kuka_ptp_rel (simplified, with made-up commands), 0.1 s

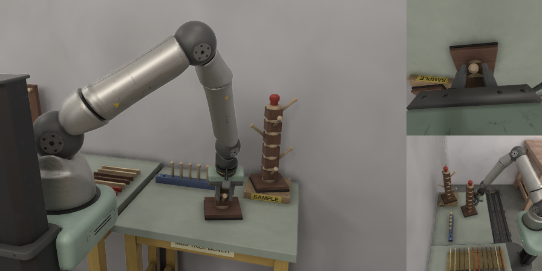R joints 68 52 25 112 -10 12 -60, 429 -322 807, 32 9 -94, -28 96 0, 32. Torso joints 572. Base. Camera -635 -524 1391, 92 24 -32, 25 -97 1

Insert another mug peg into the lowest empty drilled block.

PTP_REL {A1 2.10, A2 -2.10, A3 1.20, A4 1.55, A5 0.01, A6 1.04, A7 -0.53}
